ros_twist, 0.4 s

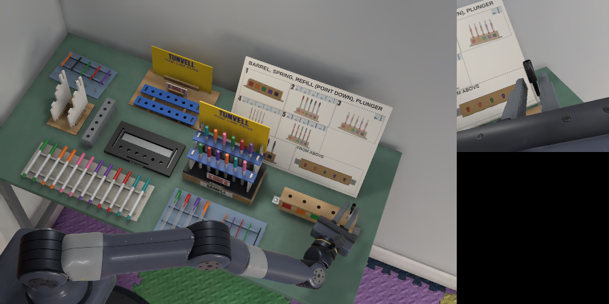R 568 -590 106, 98 -18 -1, -18 -98 0, 20. Base. Camera -286 -540 1689, 48 17 -86, 41 -91 4

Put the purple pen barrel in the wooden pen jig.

twist: {linear: {x: -0.084, y: 0.023, z: 0.013}, angular: {x: 0.02, y: 0.09, z: 0.02}}
gripper: {position: 0.024}
cmd_vel: {linear: {x: 0.000, y: 0.000}, angular: {z: 0.000}}
